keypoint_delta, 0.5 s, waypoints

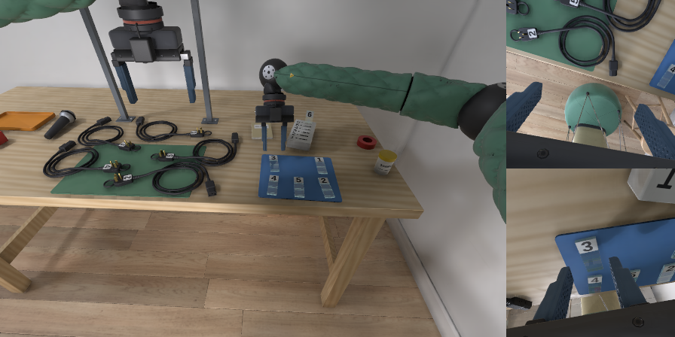R 64 415 597, 1 87 -50, 100 0 2, 44. L -185 199 466, 0 100 0, 100 0 3, 110. Camera 463, 0 64 77, 100 0 0

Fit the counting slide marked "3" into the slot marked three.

R501529498 L500500500500500500500500500
